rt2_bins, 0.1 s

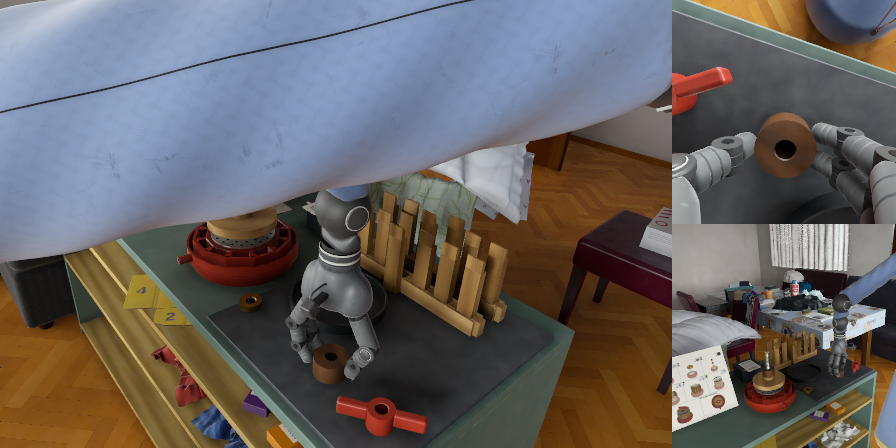R 625 -178 41, 0 0 -100, -29 96 0, 51, tips 0 -37 176, 15 36 178, -15 36 178. Base. Camera 229 -636 600, 57 68 -47, 78 -62 6

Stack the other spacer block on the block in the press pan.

0 128 128 129 128 128 128 199 128 137 125 128 121 126 128 121 126 128 128 128
